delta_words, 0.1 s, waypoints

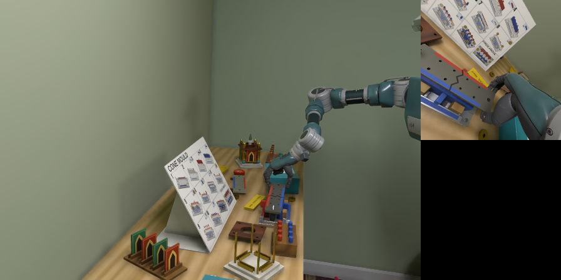R 285 521 1432, 1 99 15, -97 -3 25, 52, tips 15 13 124, 24 80 126, 7 80 125, -10 42 56, -22 42 51. Base. Camera 617, 1 24 97, 100 -3 0

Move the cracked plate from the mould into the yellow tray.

R right 4 down 4 cw 1 tipleft 1 close 15t501511499i500495500m500493499r500500500l501499501 B500500500
